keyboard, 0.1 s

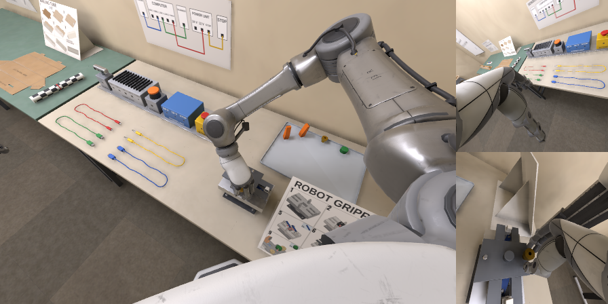R 45 593 286, 0 100 0, 48 0 -88, 31, tips 15 27 134, 25 74 135, 7 74 135, -11 44 71. L -504 357 205, 0 100 0, 30 0 -95, 104, tips 9 10 133, 25 -112 135, 6 -113 135, -11 -113 131. Base. Camera 729, 0 81 59, 100 0 0

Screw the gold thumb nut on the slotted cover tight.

-
